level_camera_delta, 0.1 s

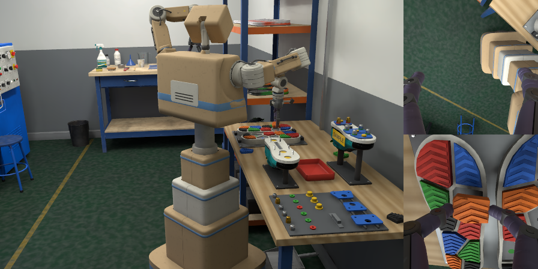R 393 574 2016, 0 99 14, -5 14 -99, 46, tips 0 -31 146, 0 31 146. L -45 265 2262, 0 100 0, 68 0 -73, 126, tips 0 75 146, 0 -74 147. Base. Camera 649, -1 30 95, 100 2 0

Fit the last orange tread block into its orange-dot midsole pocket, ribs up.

R499514510501499500485t500509498i500487497 L500500500500500500500 B500500500
